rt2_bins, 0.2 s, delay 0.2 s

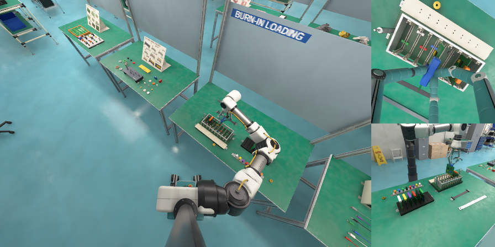R 610 -304 243, 1 0 -100, 64 77 0, 6, tips 0 -17 199, 5 4 198, -3 4 199. Base. Camera 43 -7 1197, 47 2 -88, 3 -100 0

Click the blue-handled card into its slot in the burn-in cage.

0 129 128 116 125 133 126 228 128 128 128 128 128 128 128 128 128 128 128 128
